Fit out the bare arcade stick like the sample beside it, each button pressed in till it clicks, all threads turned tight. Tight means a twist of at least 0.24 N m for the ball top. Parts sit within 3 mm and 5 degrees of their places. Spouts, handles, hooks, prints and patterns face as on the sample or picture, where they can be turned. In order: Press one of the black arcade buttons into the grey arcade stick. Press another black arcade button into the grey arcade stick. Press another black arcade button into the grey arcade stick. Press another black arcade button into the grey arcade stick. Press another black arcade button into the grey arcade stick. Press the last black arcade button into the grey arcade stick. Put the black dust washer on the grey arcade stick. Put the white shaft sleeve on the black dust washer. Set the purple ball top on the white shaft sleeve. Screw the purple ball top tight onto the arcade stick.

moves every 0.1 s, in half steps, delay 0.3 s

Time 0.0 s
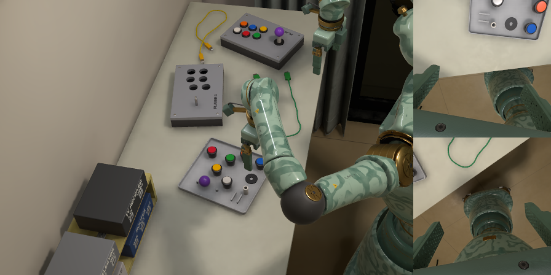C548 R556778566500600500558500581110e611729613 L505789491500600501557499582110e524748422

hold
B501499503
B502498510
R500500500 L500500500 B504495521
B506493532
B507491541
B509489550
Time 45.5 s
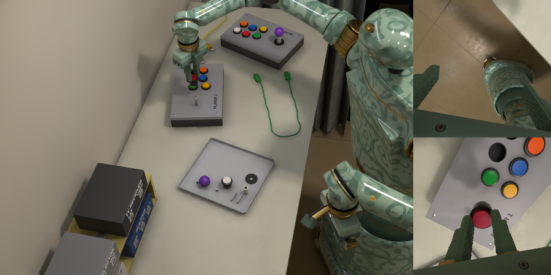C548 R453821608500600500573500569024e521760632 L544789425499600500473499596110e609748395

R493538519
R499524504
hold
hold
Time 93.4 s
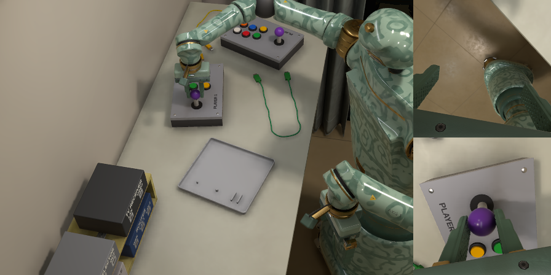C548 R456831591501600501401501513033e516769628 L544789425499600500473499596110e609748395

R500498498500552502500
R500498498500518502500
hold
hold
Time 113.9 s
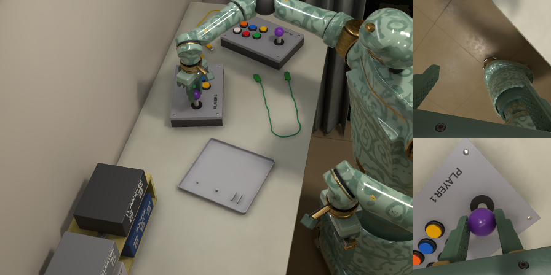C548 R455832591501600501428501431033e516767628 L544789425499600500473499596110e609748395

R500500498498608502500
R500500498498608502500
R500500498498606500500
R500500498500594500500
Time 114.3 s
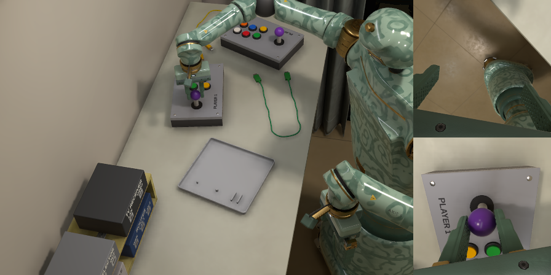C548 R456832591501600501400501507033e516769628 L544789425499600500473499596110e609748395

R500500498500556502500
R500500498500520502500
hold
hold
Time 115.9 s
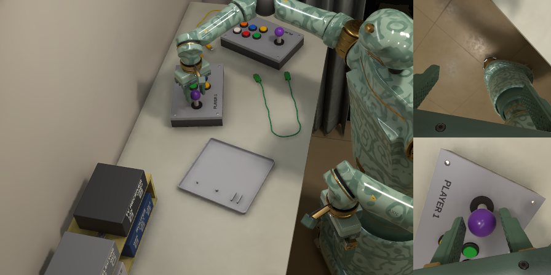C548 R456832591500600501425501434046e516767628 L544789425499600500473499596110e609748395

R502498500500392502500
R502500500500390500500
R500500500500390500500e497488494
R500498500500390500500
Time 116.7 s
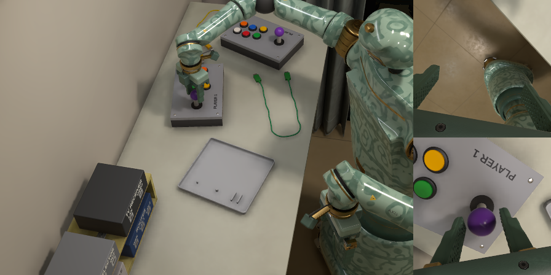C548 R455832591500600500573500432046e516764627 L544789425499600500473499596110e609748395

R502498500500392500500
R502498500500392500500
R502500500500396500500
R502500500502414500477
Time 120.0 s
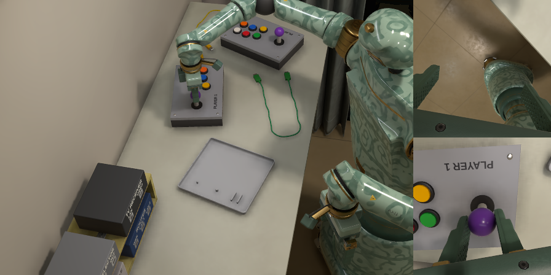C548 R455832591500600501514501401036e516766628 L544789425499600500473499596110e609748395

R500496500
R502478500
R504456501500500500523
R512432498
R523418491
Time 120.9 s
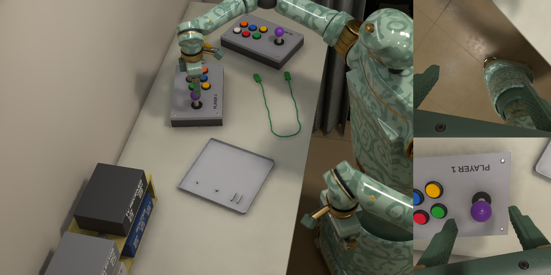C548 R458819590500600501513501401069e518760629 L544789425499600500473499596110e609748395

R519486493
hold
R502498500
hold
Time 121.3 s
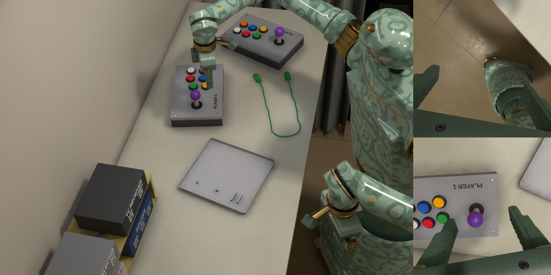C548 R469807585500600501513501401069e523756633 L544789425499600500473499596110e609748395

hold
R500500500
hold
hold
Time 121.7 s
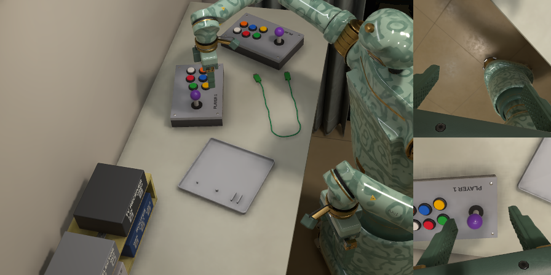C548 R469807585500600501513501401069e523756633 L544789425499600500473499596110e609748395

hold
hold
hold
hold
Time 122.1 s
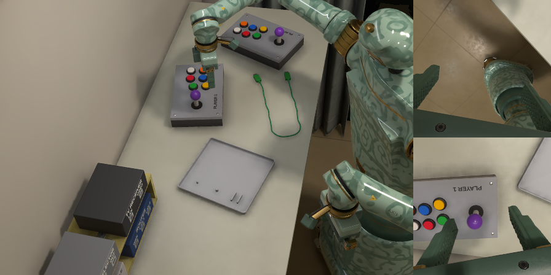C548 R469807585500600501513501401069e523756633 L544789425499600500473499596110e609748395

done
